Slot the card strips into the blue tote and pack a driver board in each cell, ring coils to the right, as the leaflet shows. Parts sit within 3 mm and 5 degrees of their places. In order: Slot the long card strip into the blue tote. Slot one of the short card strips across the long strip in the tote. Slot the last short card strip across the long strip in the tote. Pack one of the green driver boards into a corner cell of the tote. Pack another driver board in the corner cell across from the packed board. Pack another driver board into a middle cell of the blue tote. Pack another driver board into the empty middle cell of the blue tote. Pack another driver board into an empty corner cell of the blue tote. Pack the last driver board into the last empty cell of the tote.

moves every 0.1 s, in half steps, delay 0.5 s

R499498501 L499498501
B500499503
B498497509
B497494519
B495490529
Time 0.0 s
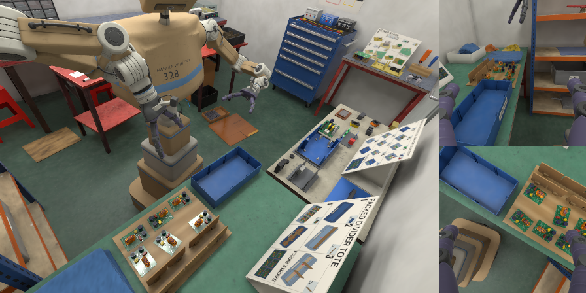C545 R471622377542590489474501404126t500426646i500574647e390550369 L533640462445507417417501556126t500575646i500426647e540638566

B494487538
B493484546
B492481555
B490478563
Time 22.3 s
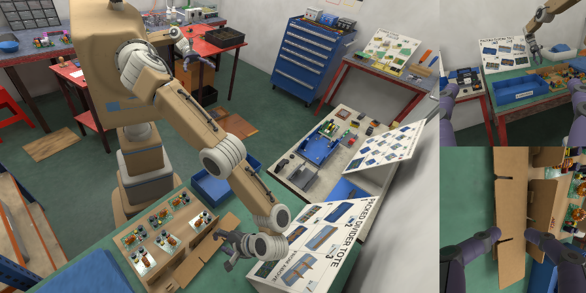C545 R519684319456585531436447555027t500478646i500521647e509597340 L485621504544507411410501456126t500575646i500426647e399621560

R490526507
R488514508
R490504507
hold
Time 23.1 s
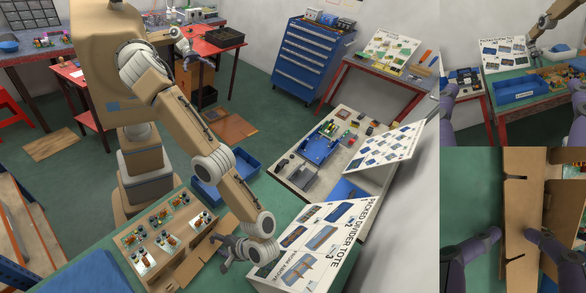C545 R517695321456584531436446556027t500478646i500521647e505607342 L485621504544507411410501456126t500575646i500426647e399621560

R490486507e504494502
R488486508501500501500
R487484512
R484482512501500501500
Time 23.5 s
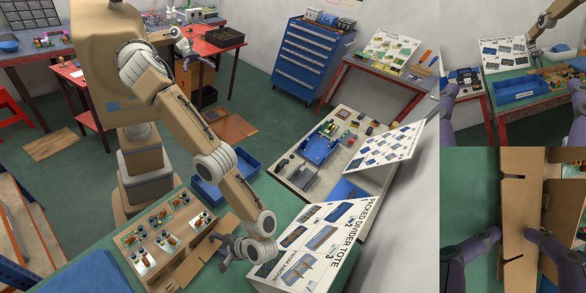C545 R516695321457585531436447556027t500478646i500521647e506604341 L485621504544507411410501456126t500575646i500426647e399621560

R484480512503500503500
R485482511
R490486509
hold
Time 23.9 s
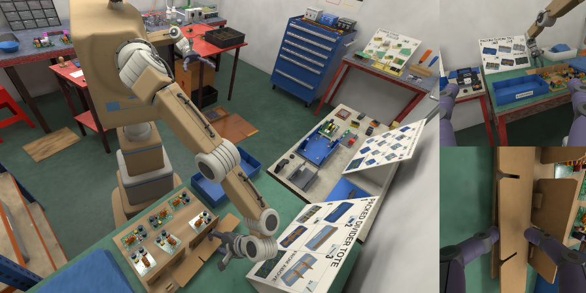C545 R515693322456584532437446555027t500478646i500521647e507603341 L485621504544507411410501456126t500575646i500426647e399621560

R496496501
Rt500504500i500494499
hold
Rt500504500
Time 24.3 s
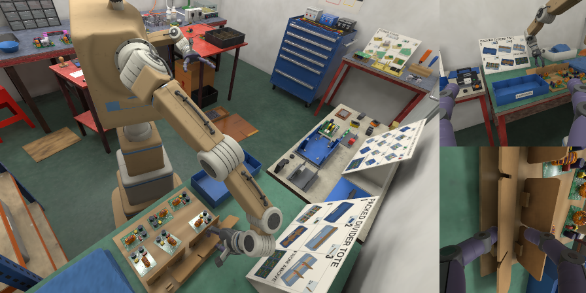C545 R513690325455583533437445555027t500478646i500521647e508597339 L485621504544507411410501456126t500575646i500426647e399621560

Rt500504500i500495500
Rt500504500i500496500
Rt500504500i500496500
Rt500504500i500495500
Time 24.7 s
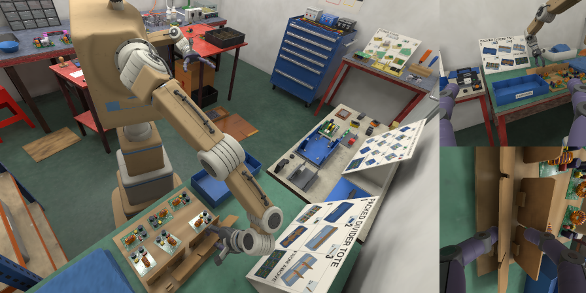C545 R512689325455583533437444555023t500480646i500519647e508596339 L485622504544507411410501456126t500575646i500426647e399621560

Rt500504500
Rt500504500i500496500
Rt500504500i500495500
Rt500504500i500495500
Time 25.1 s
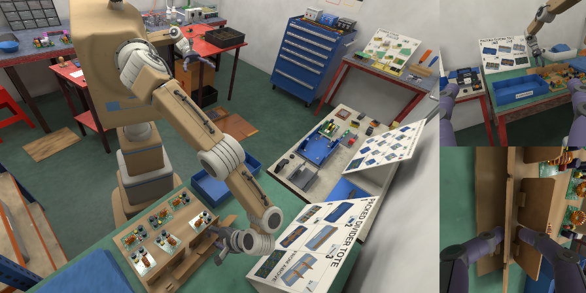C545 R512689325455583533437444555013t500484646i500514646e508597339 L485621504544507411410501456126t500575646i500426647e399621560

Rt500502500
Rt500506497i500490495
Rt500513493i500480489
Rt500519489i500474483
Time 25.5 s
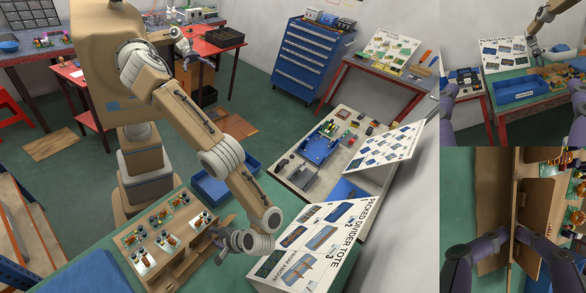C545 R512689325455583533437444555004t500489646i500509646e508597339 L485621504544507411410501456126t500575646i500426647e399621560

Rt500518490i500475484
Rt500518491i500474485
hold
hold
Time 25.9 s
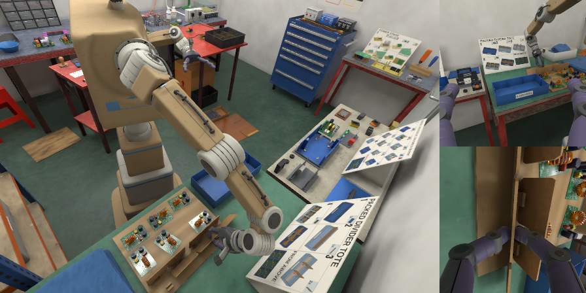C545 R512689325455583533437444555000t500491646i500507647e508597339 L485621504544507411410501456126t500575646i500426647e399621560

R499486501
R497478500499502499500
R493470501492502491500
R490462504484500482500
R493452504476498473500
R496450504472498469500
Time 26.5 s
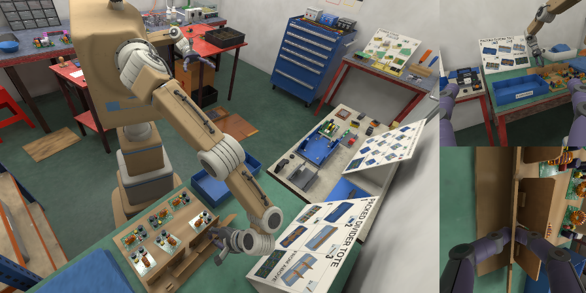C545 R512689325455583533437444555000t500493645i500506646e508597339 L485621504544507411410501456126t500575646i500426647e399621560

R497452506472498466500
R495454507472500466500
R495456507472500466500
R495460510475500469500
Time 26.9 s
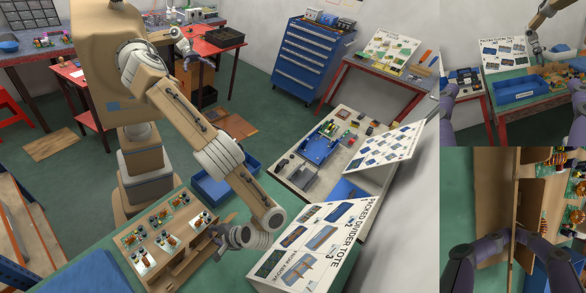C545 R512685325460587528435451558000t500493645i500506646e504586329 L485622504544507410410501456126t500575646i500426647e399621560

R499472520484500479500
R504486537
R511494560500502500500
R516498577
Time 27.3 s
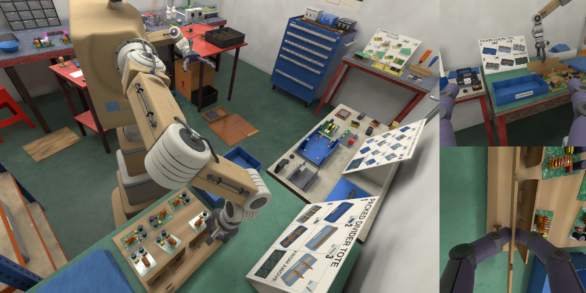C545 R512676325482598508426481565000t500493645i500506646e484572314 L485621504544507411410501456126t500575646i500426647e399621560

R517498593501502501500
R519498604500502500500
R521498609500504500500
R522498607
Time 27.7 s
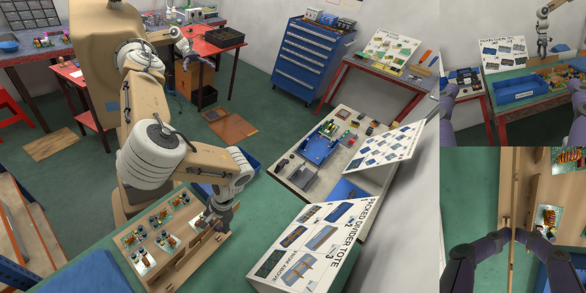C545 R513670329497600496425500566000t500493645i500506646e477569312 L485621504544507411410501456126t500575646i500426647e399621560

R521498606500504500500
R521496606
R521496609500504500500
R521498606e573506585
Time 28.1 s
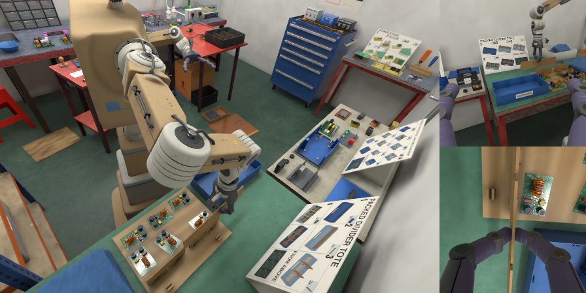C545 R517670346496600496426500567000t500493645i500506646e488572316 L485621504544507411410501456126t500575646i500426647e399621560

R519498607501502501500e571488595
R522496602500502500500e563480602
R520496593500504500500e549488596
R516498580e535490579
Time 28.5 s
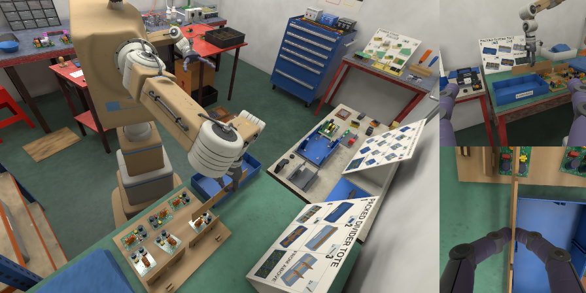C545 R522670368497600496428500569000t500493645i500506646e505578328 L485622504544507411410501456126t500575646i500426647e399621560

R510502556501502499500e523492560
R505504536
R502502517
hold
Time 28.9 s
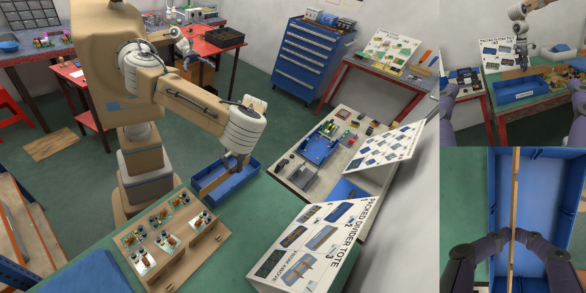C545 R527670390496600496429500571000t500493645i500506646e519577347 L485621504544507411410501456126t500575646i500426647e399621560

hold
hold
hold
hold
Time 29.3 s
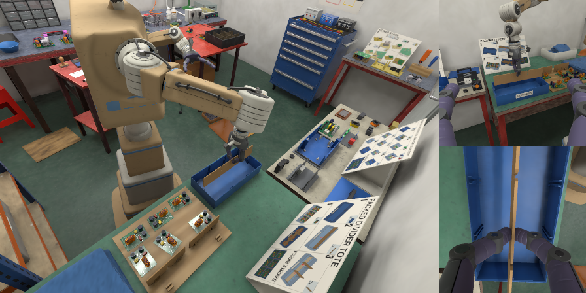C545 R531671403496600496430500572000t500493645i500506646e524576360 L485622504544507411410501456126t500575646i500426647e398621560

R497498497
hold
hold
R499498499
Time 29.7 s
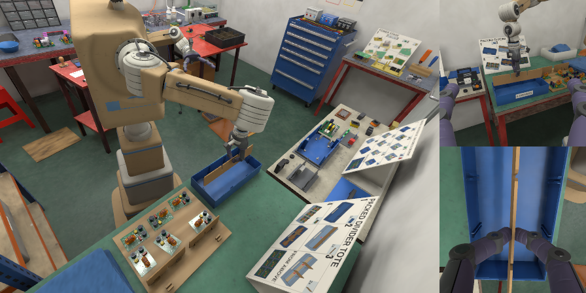C545 R531671404496600496430500572000t500493645i500506646e525576361 L485622504544507411410501456126t500575646i500426647e398621560

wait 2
R499502499501500504500
R499508499504498510500
R499510499505498509500
R497508497
R495508494501500501500
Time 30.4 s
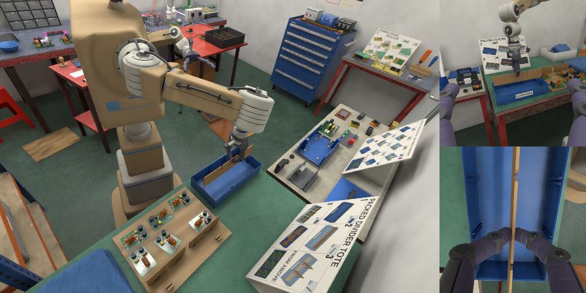C545 R531672403496600496430500572000t500493645i500506646e524576360 L485622504544507411410501456126t500575646i500426647e399621560

R494508497
R497508500
R503506503
R504506504
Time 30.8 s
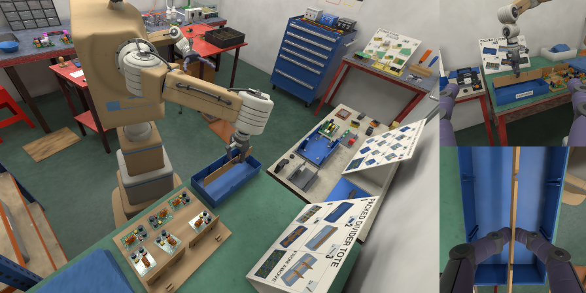C545 R531674403491600499430495571000t500493645i500506646e524577360 L485622504544507411410501456126t500575646i500426647e399621560

R501506504
R500506503
R499506499
R496506496
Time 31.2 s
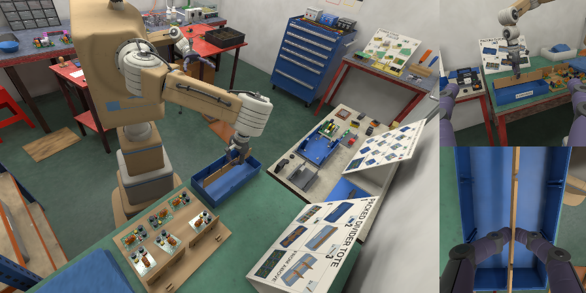C545 R530676403491600499430494571000t500493645i500506646e524578360 L485622504544507411410501456126t500575646i500426647e399621560

R493506495
R493506495
R493508495
R496508496
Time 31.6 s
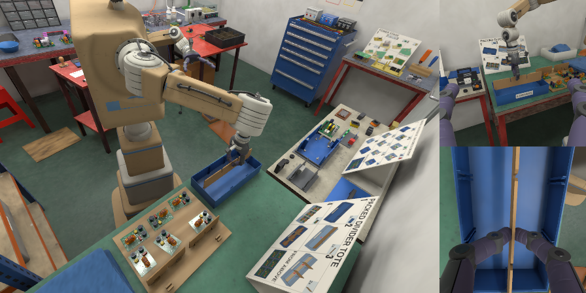C545 R531678404491600499430494571000t500493645i500506646e524579361 L485622504544507411410501456126t500575646i500426647e399621560

R500506500
R503506503
R503508503
R500508503
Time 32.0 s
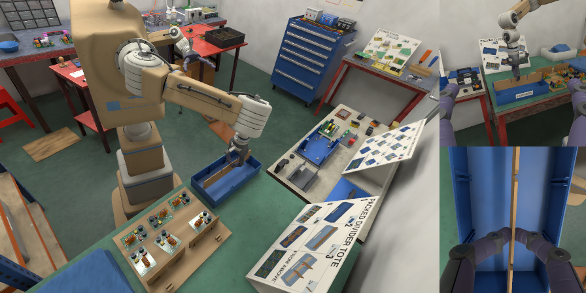C545 R531679403491600499430494571000t500493645i500506646e524580361 L485622504544507411410501456126t500575646i500426647e399621560

R497506500
R494506497
R495506494
R495506494
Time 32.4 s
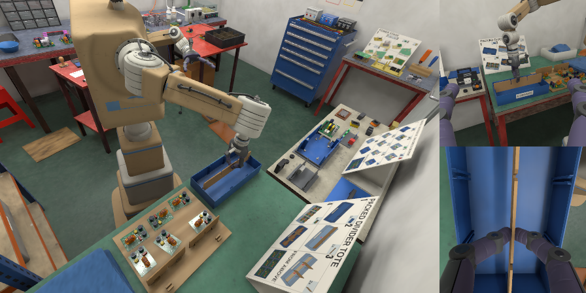C545 R531681403491600499430494571000t500493645i500506646e524582362 L485621504544507411410501456126t500575646i500426647e398621560

R496508496
R497508500
R500506503
R503506503
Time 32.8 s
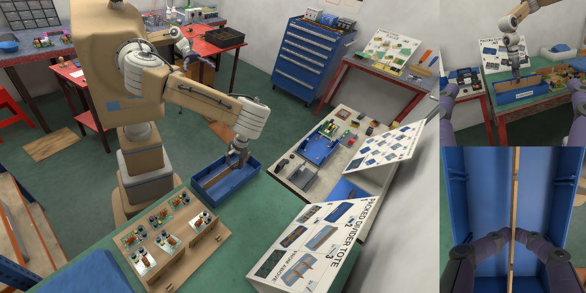C545 R531683403491600499430494571000t500493645i500506646e524583362 L485622504544507411410501456126t500575646i500426647e399621560

R503508503
R501508501
R496506498
R493506495
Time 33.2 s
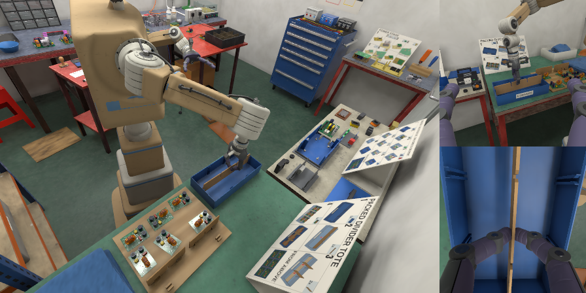C545 R531685403491600499430494571000t500493645i500506646e524584362 L485622504544507411410501456126t500575646i500426647e398621560

R493506495
R497506497
R499506499
hold
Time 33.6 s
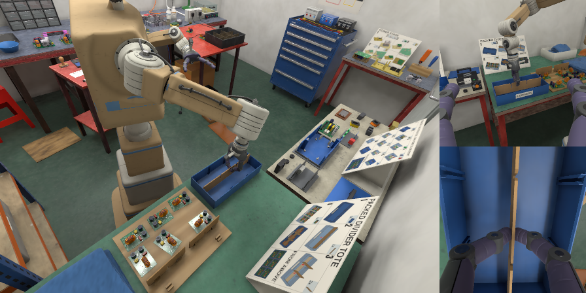C545 R531687403491600499430494571000t500493645i500506646e524585363 L485622504544507411410501456126t500575646i500426647e399621560

hold
hold
Rt500511495i500483491
Rt500502499i500497499
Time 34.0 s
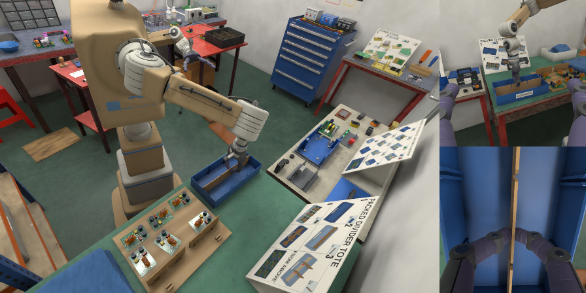C545 R531689403491600499430494571000t500493645i500506646e524586363 L485622504544507411410501456126t500575646i500426647e399621560

Rt500498500i500502500
Rt500496500i500503500
Rt500493500i500508500
Rt500492500i500509500
Rt500495500i500506500
R497498500
R497492500
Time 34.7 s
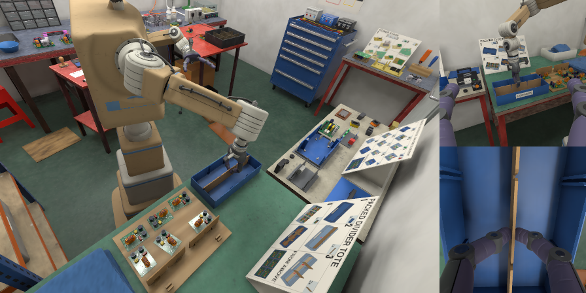C545 R531689403491600499430494571000t500491646i500508647e524586363 L485622504544507411410501456126t500575646i500426647e399621560

R499474499
R499454496499500501500
R495436488496500504500
R490436474491500508500t500498500i500502500
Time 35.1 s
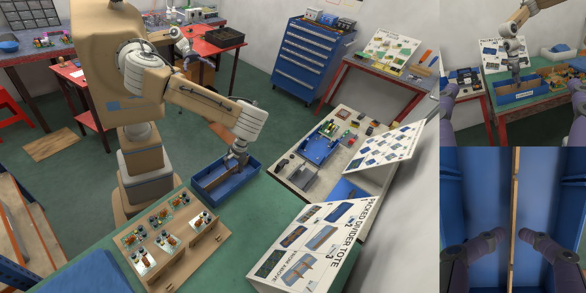C545 R531689403491600499430494571015t500483646i500515646e524586364 L485622504544507411410501456126t500575646i500426647e399621560

R481452444485498511500e499468484
R474474415481498515500e498470483
R468488399478498517500e494478478
R465496394478498520500e492486480
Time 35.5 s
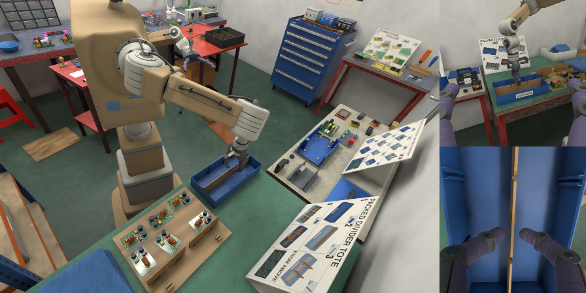C545 R531685403491600499430494571016t500483645i500516646e524584362 L485622504544507411410501456126t500575646i500426647e399621560

R465498394478498520500
R467498392476498519500
R465500391475498517500
R467500395478498517500
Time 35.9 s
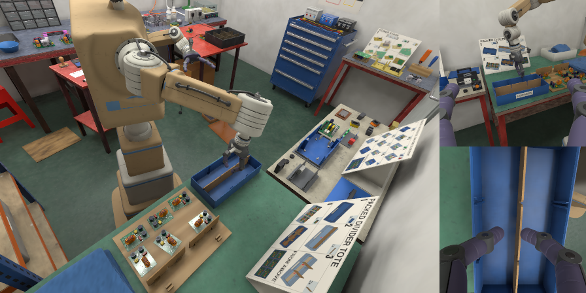C545 R527675393484598490430496571019t500481646i500517646e524577358 L485622504544507411410501456126t500575646i500426647e399621560

R465498396478498517500
R466500401479498516500
R469502409480498513500
R475506425483498511500
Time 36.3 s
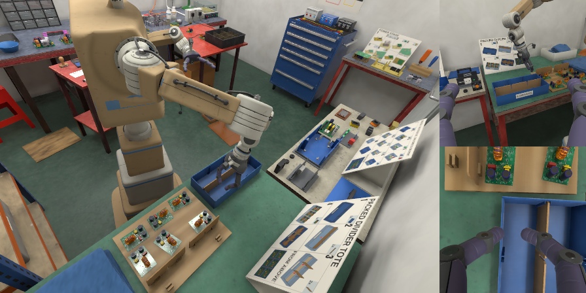C545 R520675370471592475429497571020t500481646i500518646e521576352 L485622504544507411410501456126t500575646i500426647e398620560

R483510448488498508500
R487510468493500504500
hold
hold
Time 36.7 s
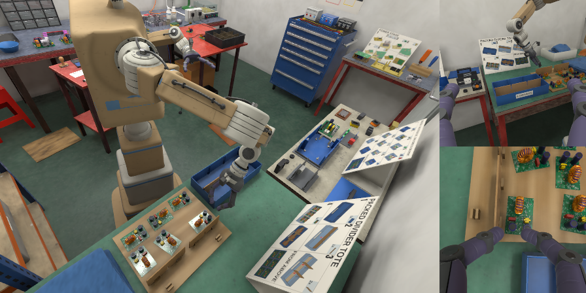C545 R513675348460583461429499570020t500481646i500518646e519578348 L485622504544507411410501456126t500575646i500426647e399620560

R499498501
hold
R499502501
R499516501500498500500
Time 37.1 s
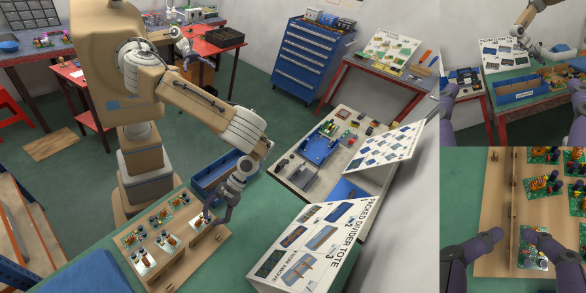C545 R509677336455577454428500570020t500481646i500518646e518581347 L485622504544507411410501456126t500575646i500426647e399620560

R499528501
R499532501
R499530501
R499526501
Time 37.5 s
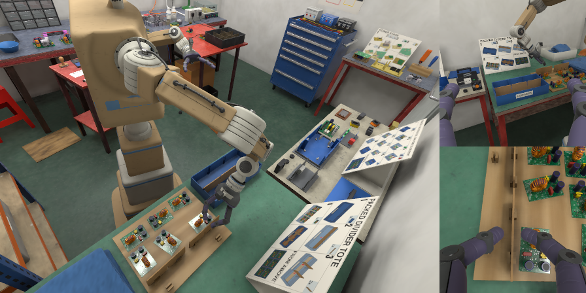C545 R509678336455577454428501570020t500481646i500518646e518581347 L485621504544507411410501456126t500575646i500426647e399620560

R499520501
hold
hold
R497498500t500502500i500497500
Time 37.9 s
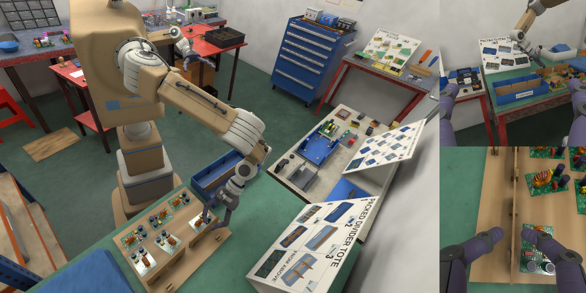C545 R509684336455576453428500569020t500481646i500518646e519585350 L485622504544507411410501456126t500575646i500426647e399620560

Rt500504500i500496500
Ri500496500
Rt500504500i500495500
Rt500504500i500496500
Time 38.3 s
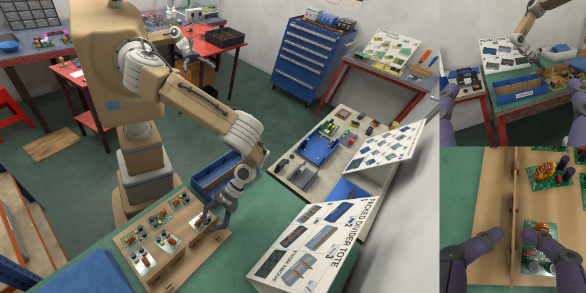C545 R509687336456576453428500569020t500481646i500518646e519588352 L485622504544507411410501456126t500575646i500426647e399620560

Ri500495500
Rt500504500i500495500
Rt500504500i500495500
Ri500495500
Rt500500501i500499500
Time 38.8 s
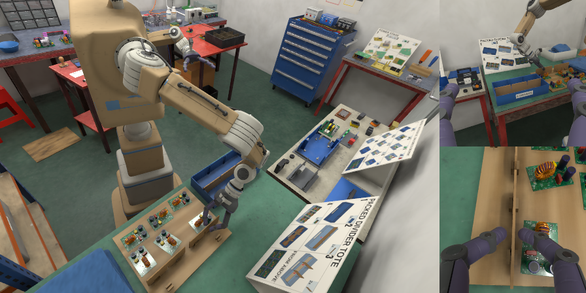C545 R509687336456577453428500569011t500485646i500513646e519588352 L485622504544507411410501456126t500575646i500426647e399620560

Rt500505497i500491495
Rt500512493i500481489
Rt500518490i500473484
Ri500475485
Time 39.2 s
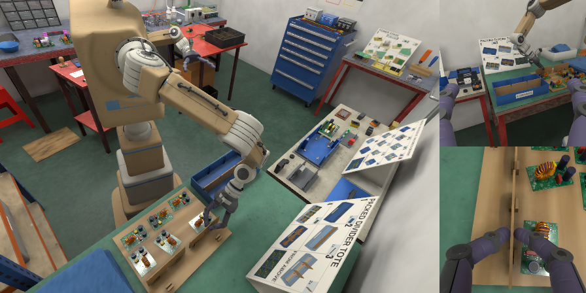C545 R509687336456577453428500569002t500490646i500508647e519588352 L485622504544507411410501456126t500575646i500426647e399620560

hold
Ri500476486
hold
R497496500
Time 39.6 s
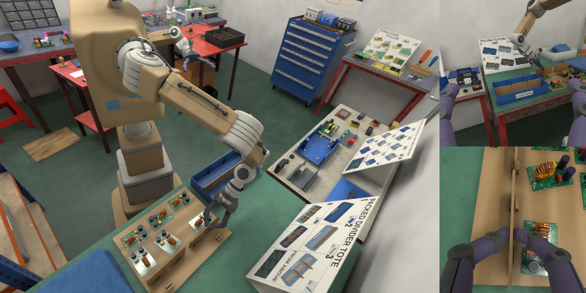C545 R509687336456577453428500569000t500491645i500506646e519588352 L485622504544507411410501456126t500575646i500426647e399620560

R497482500
R497464500
R499446501
R499434501e501458480
R501430510501494501500e503452489
R503432524500488503500e512454510
R510450553499472501500e527462551
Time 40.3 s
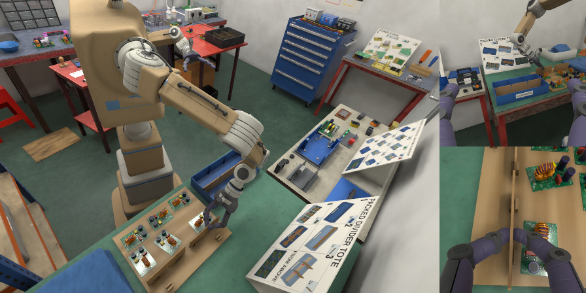C545 R509686336456577453428500569000t500492645i500505645e519587352 L485622504544507411410501456126t500575646i500426647e399620560

R519474580499456501500e540478591
R524490597499446501500e543486624
R525498604500442500500e536488640
R525498604500440500500e520490641
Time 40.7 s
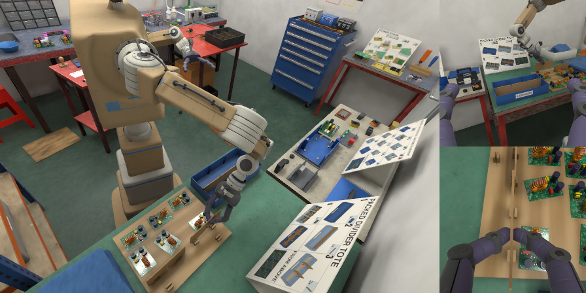C545 R510675337457577453427500568000t500492645i500505645e519579347 L485622504544507411410501456126t500575646i500426647e399621560

R525498604500440500500e506496638
R525500602501442501500e494494630
R526500603501440501500e485498622
R528500602501440499500e477502611
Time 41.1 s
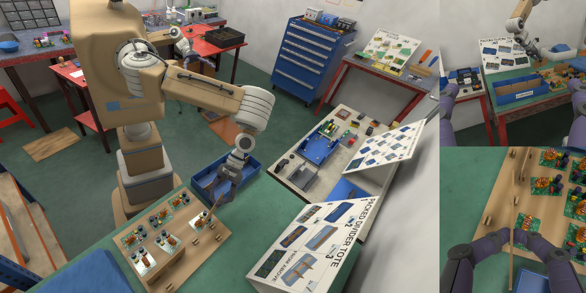C545 R514668351471577443411500545000t500492645i500505645e525573362 L485622504544507411410501456126t500575646i500426647e399621560

R525500599501442499500
R527502600501440499500
R525502599500440500500
R524500589500446500500
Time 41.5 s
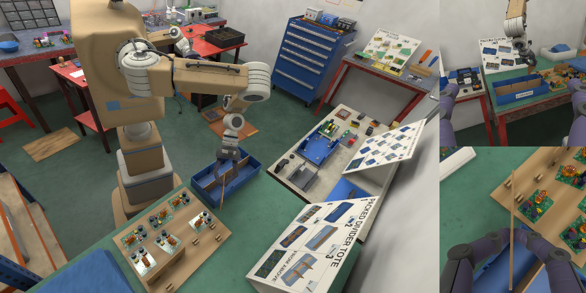C545 R521669373497576435400500504000t500492645i500505645e527571390 L485621504544507411410501456126t500575646i500426647e399621560

R522500577501452499500
R516502553501466499500
R511506536503476500500
R506506516503488500500
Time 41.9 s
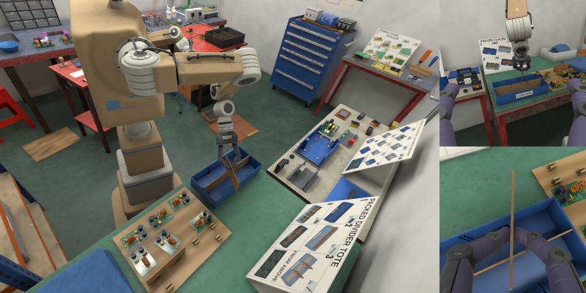C545 R528669394524576440407500462000t500492645i500505645e521571411 L485622504544507411410501456126t500575646i500426647e398620560

hold
R499498499
hold
hold
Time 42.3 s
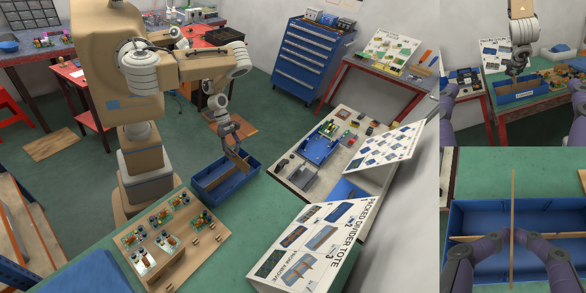C545 R533670411542576451425499434000t500492645i500505645e516572421 L485622504544507411410501456126t500575646i500426647e398620560

R499502496
R500506494503500497500
R499508493503502497500
R499510493503502497500
